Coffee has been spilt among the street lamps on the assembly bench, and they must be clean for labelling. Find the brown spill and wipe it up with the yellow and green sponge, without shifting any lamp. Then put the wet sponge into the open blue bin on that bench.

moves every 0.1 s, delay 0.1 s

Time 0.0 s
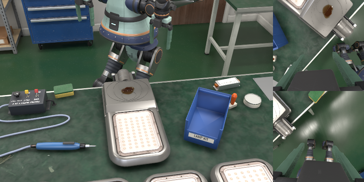C539 R433663586500600500420500560080e396630641 L525669539500600499419500559080e573625590

hold
L498502500499501501500
L495506501497504503500
L491512503495507505500
L486517505493511507500
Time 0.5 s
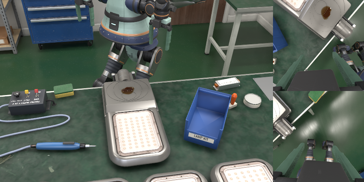C539 R433663586500600500420500560080e396630641 L523672539495600495423500563080e576629590

L482520506491513509500
L480521505490513510500
L476521505491514509500e510544494
L469522505491515509500e505529497
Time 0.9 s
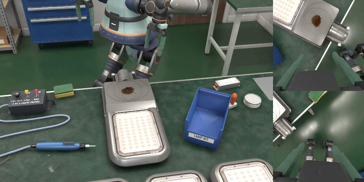C539 R433663586500600500420500560080e396630641 L514681541480596483437500578080e582647589

L467519504493512507500e498526491
L469514501496508504500e485546475
L470511499498505503500e474552468
L467510498499504502500e468544470
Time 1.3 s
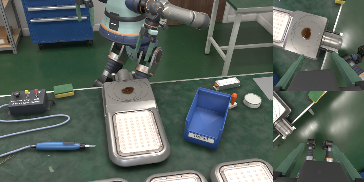C539 R433663586500600500420500560080e396630641 L500688542470593480449502586080e576664580

L459509497499504501500e456537468
L450510495500504500500e449526468
L445511495501504499500e452513473
L445510496500504500500e452506478
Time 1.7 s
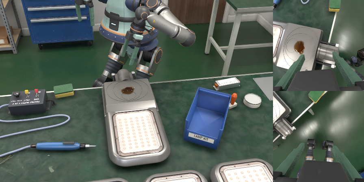C539 R433663586500600500420500560080e397630641 L480692540469593482454502589080e556676566

L445510496500504500500e453508483
L446511495501504500500
L446512494501504500500
L446511495500504500500
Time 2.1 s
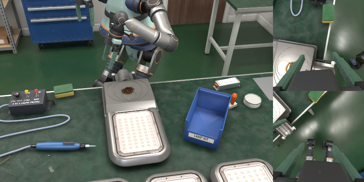C539 R433663586500600500420500560080e396630641 L455697538468594485460501592080e533678560

L447511495500504501500
L446511495501504501500
L446512494501504500500
L446512494500504501500
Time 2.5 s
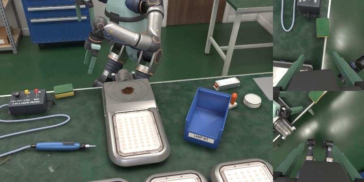C539 R433663586500600500420500560080e396630641 L432701535468594488466501594080e512677560

L447515495500503501500
L449520495501503501500
L456531495
L467538496500501501500
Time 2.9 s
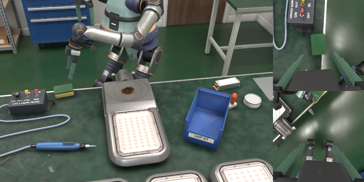C539 R433663586500600500420500560080e396630641 L410710533468594490471500596080e492675565

L480535497
L490525498
L497514498
hold
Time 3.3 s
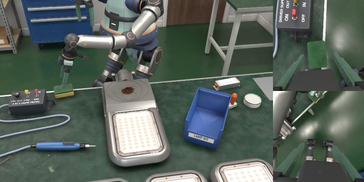C539 R433663586500600500420500560080e396630641 L404720533467594490471500596080e487678569

hold
hold
L501507499
L500514498
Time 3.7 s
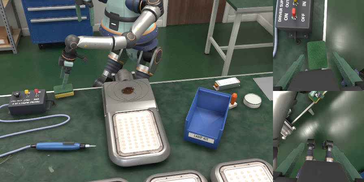C539 R433663586500600500420500560080e396630641 L404722532467594490471500596080e487679569

L499519498
L498521499
L498520499
L498515499
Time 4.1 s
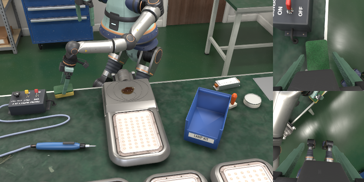C539 R433663586500600500420500560080e396630641 L404731532467594490471500596080e486682570

L499508499
hold
L500500500
L500500500500500500467
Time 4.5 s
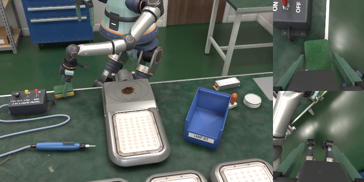C539 R433663586500600500420500560080e396630641 L404733532467594490471500596080e486682571

L500500500
hold
hold
hold
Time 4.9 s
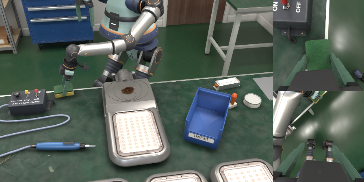C539 R433663586500600500420500560080e396630641 L404733531467594490471500596053e486682571

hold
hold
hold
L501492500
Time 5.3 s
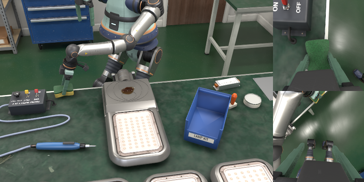C539 R433663586500600500420500560080e396630641 L404732532467594490471500596049e486682571

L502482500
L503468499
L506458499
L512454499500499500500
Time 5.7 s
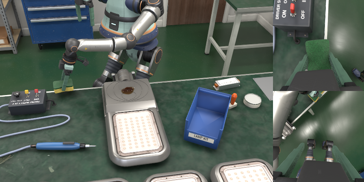C539 R433663586500600500420500560080e396630641 L405720531467594490471500596059e488678568

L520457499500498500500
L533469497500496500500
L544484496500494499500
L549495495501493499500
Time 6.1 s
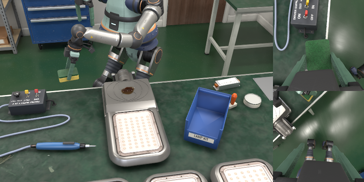C539 R433663586500600500420500560080e396630641 L419706530468594487465501594064e499677563

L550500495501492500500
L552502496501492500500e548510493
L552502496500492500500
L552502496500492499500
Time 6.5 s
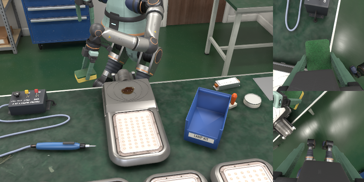C539 R433663586500600500420500560080e396630641 L441706529469594483454500589055e520681560

L551503496501492499500
L551503495501492500500
L550503496501493500500
L549505496501494499500
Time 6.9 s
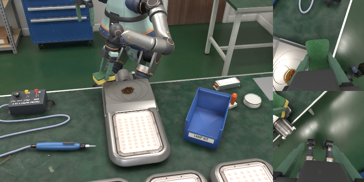C539 R433663586500600500420500560080e396630641 L463707527471594480444500583049e540683562

L545507496500495499500
L535508497
L521507499
L510505500
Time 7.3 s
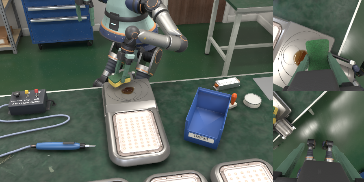C539 R433663586500600500420500560080e396630641 L479710526472594479440500580049e554682567

hold
hold
hold
L501506498
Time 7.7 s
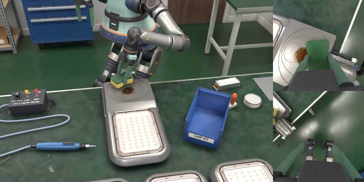C539 R433663586500600500420500560080e396630641 L479710526473594479440500580049e555681568

L504512496
L507512492
L510508489
L511505486
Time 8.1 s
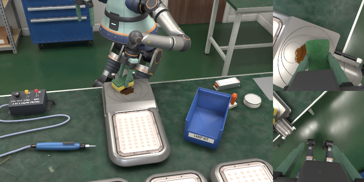C539 R433663586500600500420500560080e396630641 L482714523472594479440500580049e557682569

L512504483
L513503482
L513502483
L513502483
